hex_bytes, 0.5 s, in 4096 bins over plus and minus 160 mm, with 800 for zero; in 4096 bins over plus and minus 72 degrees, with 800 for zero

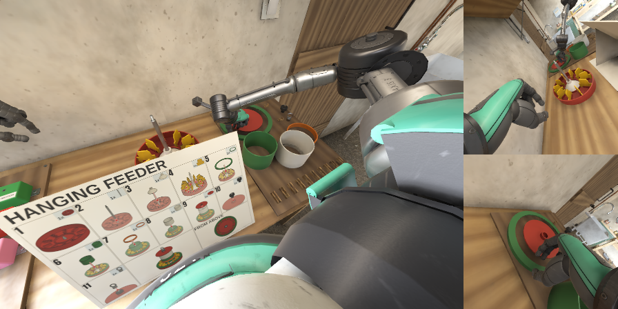R 21 459 479, 4 100 8, 49 -9 87, 26, tips 15 26 124, 24 67 126, 6 67 125, -10 40 66, -22 39 59. L -475 276 259, 25 94 23, -70 34 -62, 5, tips 15 -33 125, 16 -61 126, 6 -44 75, -10 -40 66, -22 -39 60. Base. Head -31 50. Camera 515, 2 80 60, 100 -3 0

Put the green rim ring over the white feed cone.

7F77E594B800800800BA5800800800800800800800800800800800800800800800800800800800800800F42800800800800800800800800800800800800800800800800800800800800
